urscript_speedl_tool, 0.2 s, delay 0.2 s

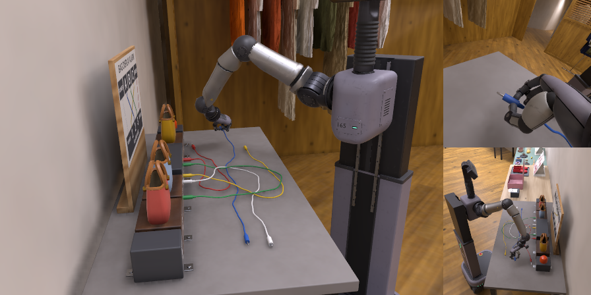R -17 501 1566, -13 87 47, 96 0 27, 2, tips 15 27 90, 16 47 92, 5 37 55, -8 36 49. Base. Camera 562, -1 35 94, 100 4 0

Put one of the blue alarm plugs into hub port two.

speedl(in_tool([-0.164, -0.169, -0.087, 0.48, -0.04, -0.83]), a=5)
rq_move(255)
set_thumb([0.000, 0.015, -0.005])
set_index([0.000, -0.011, -0.005])
set_middle([0.000, 0.000, 0.000])
set_ring([0.000, 0.000, 0.000])
set_base([0.000, 0.000, 0.00])
